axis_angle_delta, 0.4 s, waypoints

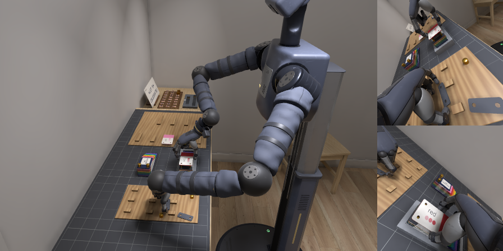R 433 21 87, 0 0 -100, 100 -4 0, 55, tips 16 10 125, 24 80 126, 6 80 125, -10 42 60, -22 41 55. L 502 258 25, 0 1 -100, -7 100 1, 41, tips 15 -9 117, 15 -85 118, 6 -43 74, -10 -40 66, -21 -39 59. Base. Camera 390 1066 802, 3 -88 -47, -100 -3 0

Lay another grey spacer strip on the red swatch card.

right position: 0.0 0.0 0.0; gripper: 4.0; thumb: 0.0 0.5 0.0; index: 0.0 -0.2 0.0; middle: 0.0 -0.2 0.0; ring: 0.0 0.0 0.0; little: 0.1 0.0 0.0
left position: 0.8 -2.4 -0.3; rotation: 0.74 -0.56 -0.37 0.1; gripper: 4.0; thumb: 0.0 0.0 0.0; index: 0.0 0.0 0.0; middle: 0.0 0.0 0.0; ring: 0.0 0.0 0.0; little: 0.1 0.0 0.0
base: 0.0 0.0 0.0
